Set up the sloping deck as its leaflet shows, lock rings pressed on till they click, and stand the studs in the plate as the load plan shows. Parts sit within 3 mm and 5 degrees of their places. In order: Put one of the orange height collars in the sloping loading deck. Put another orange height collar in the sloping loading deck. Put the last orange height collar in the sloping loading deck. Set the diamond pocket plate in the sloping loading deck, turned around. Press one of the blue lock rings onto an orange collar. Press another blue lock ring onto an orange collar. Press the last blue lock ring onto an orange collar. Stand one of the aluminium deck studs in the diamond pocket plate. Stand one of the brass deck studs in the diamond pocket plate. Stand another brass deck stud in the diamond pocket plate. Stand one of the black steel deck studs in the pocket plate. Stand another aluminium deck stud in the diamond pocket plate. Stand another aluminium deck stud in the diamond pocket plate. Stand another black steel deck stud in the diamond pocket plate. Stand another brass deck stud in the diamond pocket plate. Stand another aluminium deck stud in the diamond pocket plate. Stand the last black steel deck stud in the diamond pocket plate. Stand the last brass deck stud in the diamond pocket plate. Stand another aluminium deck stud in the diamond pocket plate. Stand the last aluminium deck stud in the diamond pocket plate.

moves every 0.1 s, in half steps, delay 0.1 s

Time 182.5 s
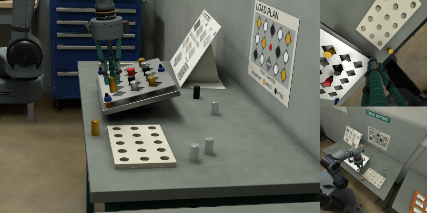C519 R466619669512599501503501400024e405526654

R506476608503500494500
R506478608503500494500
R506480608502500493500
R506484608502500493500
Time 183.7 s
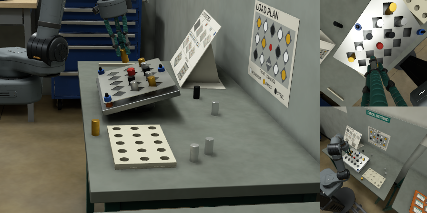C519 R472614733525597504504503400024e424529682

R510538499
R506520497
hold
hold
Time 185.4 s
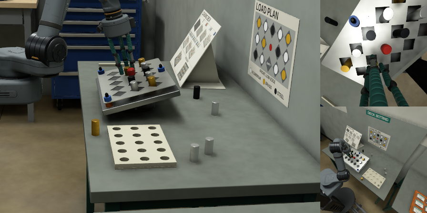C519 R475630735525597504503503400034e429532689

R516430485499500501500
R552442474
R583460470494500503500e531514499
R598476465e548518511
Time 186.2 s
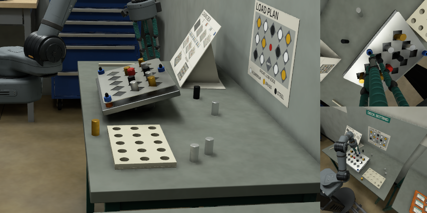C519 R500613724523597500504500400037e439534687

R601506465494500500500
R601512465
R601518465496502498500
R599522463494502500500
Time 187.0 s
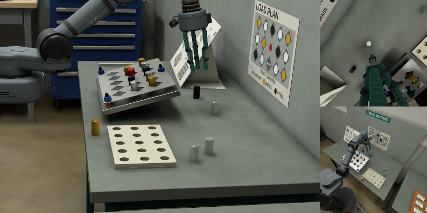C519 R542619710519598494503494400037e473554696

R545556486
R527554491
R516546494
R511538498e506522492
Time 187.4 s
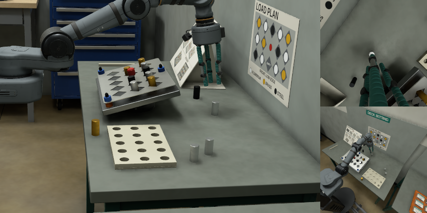C519 R552630706518598493503492400037e482566698

R506522500
R501508501
hold
hold
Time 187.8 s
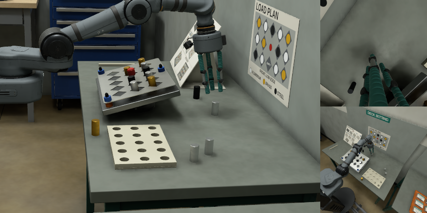C519 R554636705519598492503492400038e483569697

hold
R506520500
R508540500
R510550499
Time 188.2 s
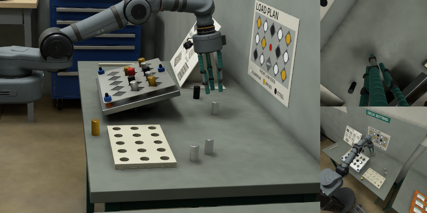C519 R554637705519598493503492400037e483569697

R510546499
R509538498
R506530497
R503518497
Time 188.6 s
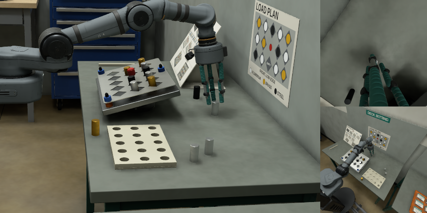C519 R556647705519598492503492400038e485575697

R501506499
hold
R500500500500500500477
hold
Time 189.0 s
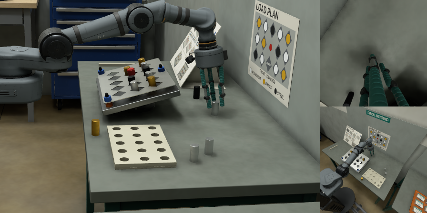C519 R557649705519598493503492400038e486576696

R500500500
hold
hold
hold
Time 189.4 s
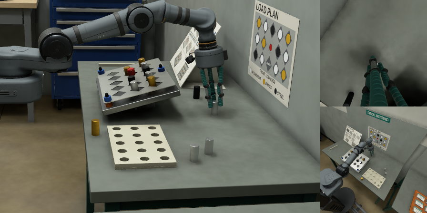C519 R557649705519598493503492400026e486576696

hold
hold
R494468503
R485434508
R471412513
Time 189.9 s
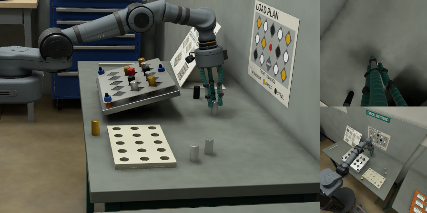C519 R556647705519598493503492400026e485574696

R460410518500500500500
R447416524500500497500
R435424532502500496500
R423434538500500494500e428436492
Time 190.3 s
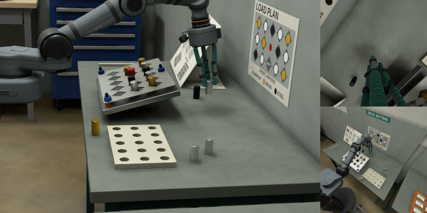C519 R548629709521597493503492400026e477560696

R417442540502500496500
R416448541502500496500
R415450543502500496500
R413456544500500494500
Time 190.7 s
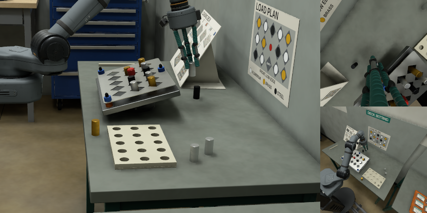C519 R531616717527596494503493400026e461547694

R412460546500500494500
R410466547502500496500
R407474547502500496500
R406484548502500493500
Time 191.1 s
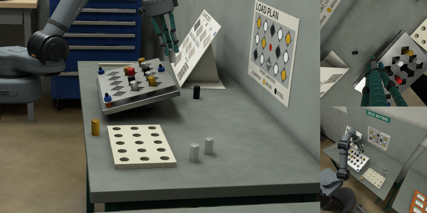C519 R513607727532595495503494400026e445538693

R404490549502500493500
R403498548500502494500
R406506548500500494500
R406512548502500493500
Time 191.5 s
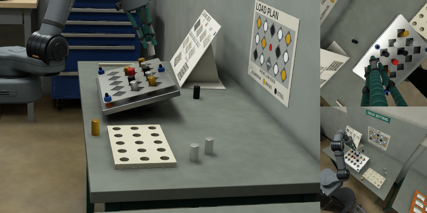C519 R492605737537593496502494400026e432533693

R406516548502500493500
R414526546502500496500
R430538539502500496500
R466548525
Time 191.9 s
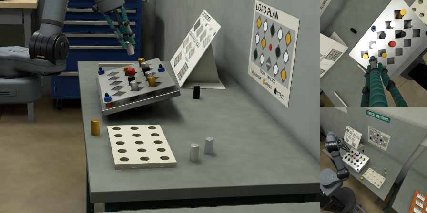C519 R473608747543590496501495400026e424531695

R498552510
R516548499
R517536498e504518504
R510518499e501514501
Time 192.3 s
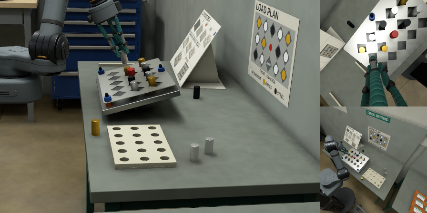C519 R470619750544590496501495400026e424534700

Re501504501
hold
R500500500
hold
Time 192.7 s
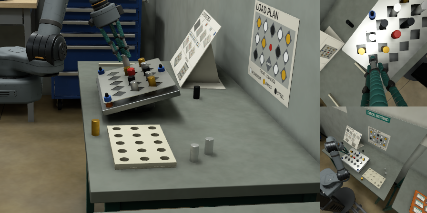C519 R471621750544590497501496400026e424535700

hold
R504512499501498504500
R509526498504498507500
R509532498503500506500
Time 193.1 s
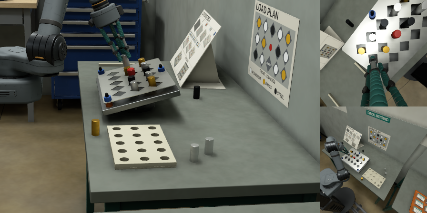C519 R472622750543590497502496400026e424535700

R504530499
R501524501
R500518500500498500515
R500508500500500500510
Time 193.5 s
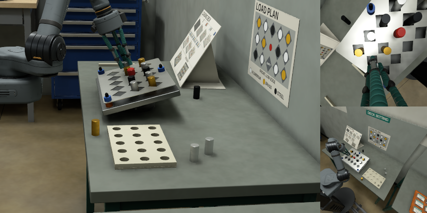C519 R473629750540591498502497400026e426537701

hold
hold
R500500500
hold
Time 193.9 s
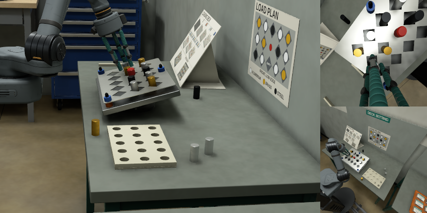C519 R473630750540591498502497400036e426538702

hold
R487470501
R482440501500500500505
R508432500503500503500
R550442498501500507500
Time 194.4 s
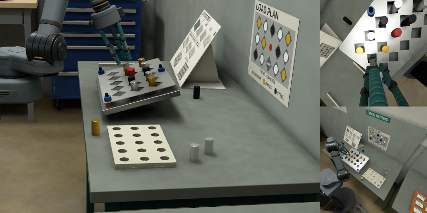C519 R471622750540591499503498400039e425535699

R585460498500500508497
R599476499500498508500
R603486498502500509500
R606490495504500507500
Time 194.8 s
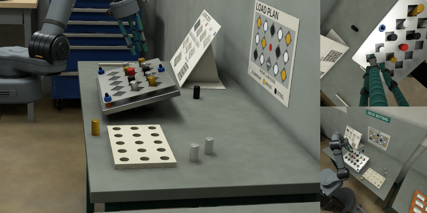C519 R488614749534594500503498400038e432535700

R606498495503500506500
R605506496501498507500
R605514496501498507500
R604522495503500506500
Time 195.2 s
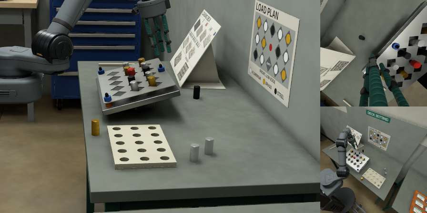C519 R511614749527596501504500400038e448541706

R602528496503500506500
R598532497503500506500
R585544498503500503500e572568526
R568554497501500501500
